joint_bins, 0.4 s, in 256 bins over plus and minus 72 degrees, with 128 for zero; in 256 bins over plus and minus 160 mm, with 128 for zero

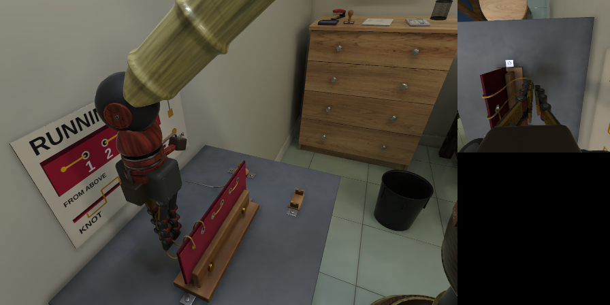R joints -30 56 10 63 0 51 -66, 693 380 88, 0 0 -100, 99 10 0, 5. Torso joints 249. Camera 394 588 506, 46 -68 -57, -85 -53 -6

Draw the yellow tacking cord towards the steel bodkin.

128 128 128 128 128 128 128 42 128
